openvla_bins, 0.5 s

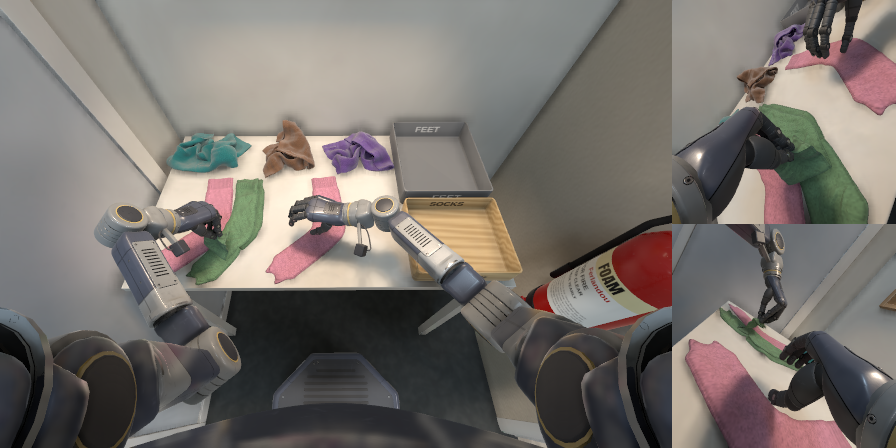R -89 7 753, -56 34 76, -80 -45 -40, 50, tips 15 14 125, 21 79 126, 4 79 125, -13 80 122, -27 82 110. L -322 24 735, 4 47 88, -55 75 -38, 0, tips 14 -37 126, 22 -48 125, 4 -49 126, -13 -47 122, -28 -49 109. Base. Head 0 58. Camera 1508, 0 -53 -85

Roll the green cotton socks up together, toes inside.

128 128 128 128 128 128 133 128 128 128 128 128 128 128 128 128 128 128 128 128 128 128 127 129 126 130 129 127 0 128 128 128 128 128 128 128 128 128 128 128 128 128 128 128 128 128 128 128 128
